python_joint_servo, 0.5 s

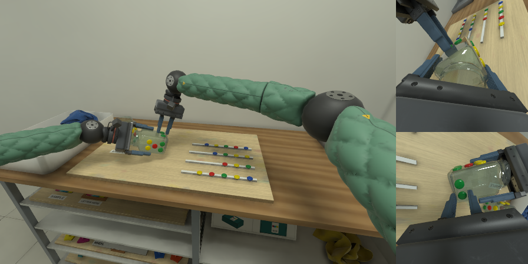R joints 100 -7 -92 66 -63 80 -145, 747 384 931, -21 27 -94, -55 76 34, 27. L joints 109 88 -114 117 144 -29 72, 699 426 899, 55 -76 -34, -72 -22 -66, 100. Torso joints 476. Camera 148 36 1265, 85 27 -45, 31 -95 0
right.servo_j([1.747, -0.114, -1.604, 1.150, -1.105, 1.391, -2.530])
right.gripper.move(0.027)
left.servo_j([1.898, 1.544, -1.995, 2.041, 2.518, -0.502, 1.265])
left.gripper.move(0.100)
torso.move(0.476)

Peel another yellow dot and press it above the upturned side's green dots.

right.servo_j([1.832, -0.013, -1.645, 1.307, -1.106, 1.394, -2.360])
right.gripper.move(0.031)
left.servo_j([1.898, 1.544, -1.994, 2.042, 2.530, -0.501, 1.254])
left.gripper.move(0.090)
